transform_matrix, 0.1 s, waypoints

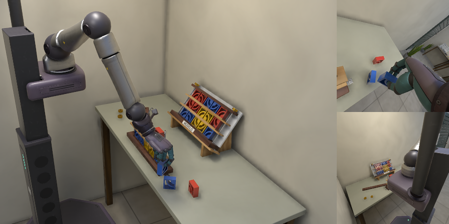R 276 -526 153, 2 -4 -100, 46 -89 4, 18, tips 15 29 124, 23 62 125, 6 62 125, -10 42 57, -22 42 51. Base. Camera -373 -1467 960, 51 73 -45, 83 -56 4
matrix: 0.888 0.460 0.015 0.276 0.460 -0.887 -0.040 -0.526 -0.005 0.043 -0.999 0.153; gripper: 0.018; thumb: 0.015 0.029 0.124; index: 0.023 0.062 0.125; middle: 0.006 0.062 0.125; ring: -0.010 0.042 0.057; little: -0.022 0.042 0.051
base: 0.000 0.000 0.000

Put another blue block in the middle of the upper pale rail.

matrix: 0.744 0.668 0.021 0.282 0.669 -0.743 -0.025 -0.438 -0.001 0.032 -0.999 0.198; gripper: 0.004; thumb: 0.016 0.040 0.121; index: 0.023 0.057 0.124; middle: 0.006 0.057 0.123; little: -0.021 0.042 0.051
base: 0.000 -0.001 0.001
